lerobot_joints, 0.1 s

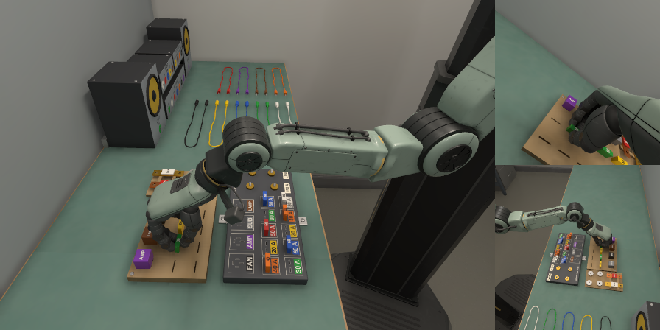R joints 58 19 82 -7 -61 11, 419 -547 38, 2 -4 -100, 38 -92 5, 5, tips 20 43 149, 31 67 150, 8 67 150, -13 49 79. Torso joints 754. Base. Camera 692 -286 525, -72 -29 -63, -39 92 2
{"j1.pos": 57.9, "j2.pos": 18.5, "j3.pos": 82.2, "j4.pos": -7.0, "j5.pos": -61.4, "j6.pos": 11.1, "grip.pos": 4, "thumb_x.pos": 19.6, "thumb_y.pos": 43.1, "thumb_z.pos": 148.8, "index_x.pos": 31.2, "index_y.pos": 66.5, "index_z.pos": 150.2, "middle_x.pos": 8.5, "middle_y.pos": 66.9, "middle_z.pos": 149.8, "ring_x.pos": -13.5, "ring_y.pos": 48.8, "ring_z.pos": 79.2, "t1.pos": 753.7, "forward.pos": 0.0, "left.pos": 0.0, "turn_left.pos": 0.0}

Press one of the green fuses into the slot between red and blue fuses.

{"j1.pos": 57.9, "j2.pos": 18.5, "j3.pos": 82.3, "j4.pos": -7.0, "j5.pos": -61.5, "j6.pos": 11.0, "grip.pos": 0, "thumb_x.pos": 21.5, "thumb_y.pos": 64.2, "thumb_z.pos": 141.2, "index_x.pos": 28.3, "index_y.pos": 56.5, "index_z.pos": 146.5, "middle_x.pos": 7.4, "middle_y.pos": 59.4, "middle_z.pos": 145.9, "ring_x.pos": -13.5, "ring_y.pos": 48.8, "ring_z.pos": 75.8, "t1.pos": 753.7, "forward.pos": 0.0, "left.pos": 0.0, "turn_left.pos": 0.0}
